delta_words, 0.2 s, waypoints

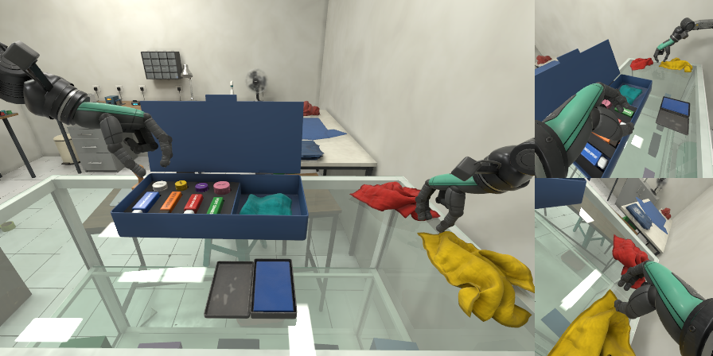R 355 319 417, 0 100 0, -19 0 98, 27, tips 15 26 124, 24 68 126, 6 68 126, -10 40 66, -21 39 60. L -206 178 394, 44 86 -27, -71 14 -69, 28, tips 15 -25 124, 24 -68 125, 6 -68 125, -10 -40 66, -22 -40 59. Base. Head 0 23. Camera 368, 0 46 89, 100 0 0

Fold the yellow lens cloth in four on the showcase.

R down 11 tipaway 0 open 1t500500500i500500500m500500500r500500500l500500500 L right 0t500500500i500500500m500500500r500500500l500500499 B500500500
